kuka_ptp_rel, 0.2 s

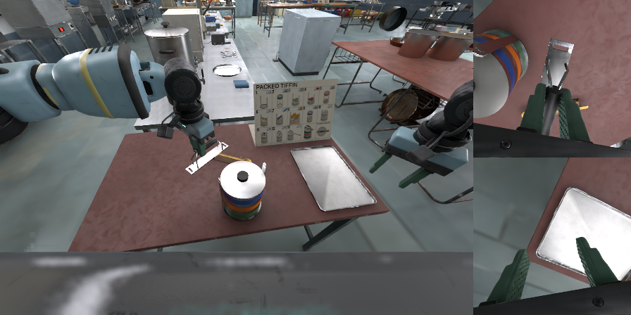R joints 118 80 -96 120 -85 95 -97, 369 -399 246, 0 0 -100, 68 73 0, 58. L joints 117 29 -100 99 100 -85 28, 467 114 239, 0 0 -100, 66 76 0, 17. Torso joints 487. Base. Head 0 49. Camera 131 0 588, 66 0 -75, 0 -100 0

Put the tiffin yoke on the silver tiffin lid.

R: PTP_REL {A1 0.08, A2 0.00, A3 0.07, A4 0.02, A5 0.04, A6 0.07, A7 0.03}
L: PTP_REL {A1 1.80, A2 -4.99, A3 2.44, A4 0.22, A5 2.39, A6 -1.87, A7 -7.16}
L: GRIP(0.0)
